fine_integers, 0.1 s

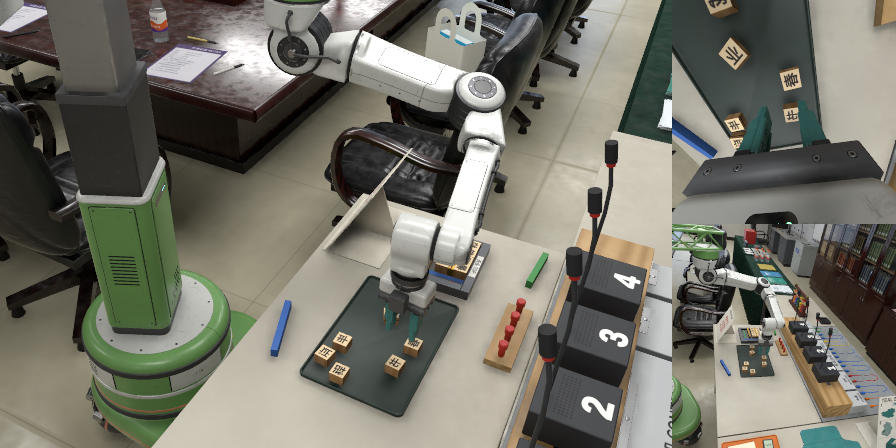R 553 -383 89, 0 1 -100, 87 -49 -1, 39. Base. Camera 429 -1313 1042, -1 80 -61, 100 3 3
55348,-38260,8870,-27014,-15822,-46,3869,0,0,0

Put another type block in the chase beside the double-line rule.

54452,-41298,7468,-27134,-15690,-25,3869,1,-3,-3
